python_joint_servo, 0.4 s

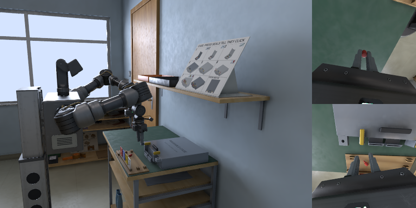R joints 109 -2 -108 93 -69 14 -11, 500 18 888, 6 3 -100, 28 -96 -1, 28. L joints 122 33 -126 106 -66 21 -112, 521 282 922, 0 0 -100, -100 0 0, 14. Torso joints 636. Base. Camera 70 -1346 1381, 36 92 -17, 93 -37 1
right.servo_j([1.898, -0.040, -1.884, 1.616, -1.204, 0.250, -0.185])
right.gripper.move(0.028)
left.servo_j([2.127, 0.581, -2.204, 1.845, -1.152, 0.363, -1.947])
left.gripper.move(0.014)
torso.move(0.636)
base.move(0.000, 0.000, 0.000)

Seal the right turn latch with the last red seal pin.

right.servo_j([1.915, 0.005, -1.885, 1.827, -1.143, 0.160, -0.257])
left.servo_j([2.126, 0.580, -2.204, 1.844, -1.152, 0.362, -1.947])
left.gripper.move(0.009)
